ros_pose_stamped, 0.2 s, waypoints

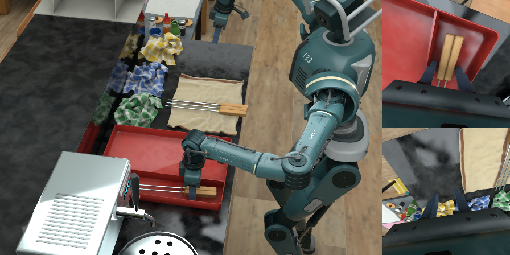R 448 -224 155, 18 0 -98, 0 100 0, 39. L 440 446 17, 0 0 -100, -4 100 0, 47. Base. Camera 290 1627 1359, 10 -74 -67, -99 -14 1
right_pose: {position: {x: 0.4483, y: -0.2236, z: 0.1546}, orientation: {x: 0.002, y: 0.996, z: 0.000, w: 0.090}}
right_gripper: {position: 0.0389}
left_pose: {position: {x: 0.4396, y: 0.4458, z: 0.0170}, orientation: {x: -0.021, y: 1.000, z: -0.001, w: 0.001}}
left_gripper: {position: 0.0470}
base: {forward: 0.0000, left: 0.0000, turn_left: 0.000}

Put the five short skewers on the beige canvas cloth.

right_pose: {position: {x: 0.4484, y: -0.2236, z: 0.1546}, orientation: {x: 0.002, y: 0.996, z: 0.002, w: 0.085}}
left_pose: {position: {x: 0.4398, y: 0.4461, z: 0.0180}, orientation: {x: -0.021, y: 1.000, z: -0.002, w: 0.001}}
left_gripper: {position: 0.0372}
base: {forward: 0.0000, left: 0.0006, turn_left: 0.000}
